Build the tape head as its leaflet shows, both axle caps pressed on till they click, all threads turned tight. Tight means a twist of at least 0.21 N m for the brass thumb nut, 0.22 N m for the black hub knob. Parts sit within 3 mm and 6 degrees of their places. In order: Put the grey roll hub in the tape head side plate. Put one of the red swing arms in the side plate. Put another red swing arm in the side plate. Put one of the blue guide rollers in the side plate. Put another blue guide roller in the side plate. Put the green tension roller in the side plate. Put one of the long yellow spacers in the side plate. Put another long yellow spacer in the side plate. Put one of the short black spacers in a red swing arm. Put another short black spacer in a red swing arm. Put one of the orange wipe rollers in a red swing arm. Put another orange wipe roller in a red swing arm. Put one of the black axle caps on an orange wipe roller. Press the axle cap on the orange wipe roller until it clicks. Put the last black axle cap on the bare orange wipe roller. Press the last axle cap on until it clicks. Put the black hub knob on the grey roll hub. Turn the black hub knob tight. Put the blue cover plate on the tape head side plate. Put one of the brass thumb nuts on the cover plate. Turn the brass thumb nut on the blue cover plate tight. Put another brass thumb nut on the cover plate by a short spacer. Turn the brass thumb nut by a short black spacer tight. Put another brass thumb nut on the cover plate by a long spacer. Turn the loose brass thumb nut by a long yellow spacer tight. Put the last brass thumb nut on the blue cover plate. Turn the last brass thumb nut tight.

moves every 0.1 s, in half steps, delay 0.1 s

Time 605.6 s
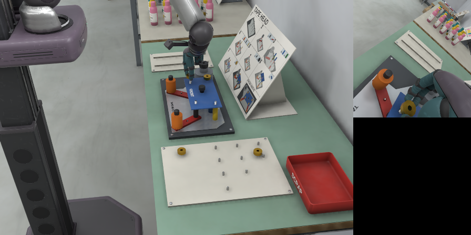C535 R505684580500600500482500598020t516528624i524563626m506563625r490543556l478542551e471561580

hold
hold
Rt500510498
Rt501511497i499495499
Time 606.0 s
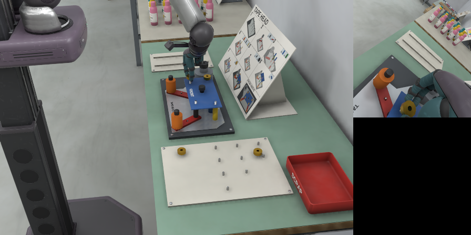C535 R505684580500600500482500598020t516528624i523563625m506563625r490543556l478542551e471562580

Rt501512497i499494499m500495498
R498500499
R498504504499500497500t500511497
R498508504
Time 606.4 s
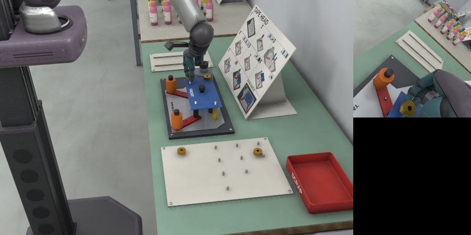C535 R505685580500600500482500598020t516528624i523563626m506563625r490543556l478542551e471562580

R496510503t500509498i499495499
R498510499499500497500m500496499
R499512497
R499510497501524498500t500508498
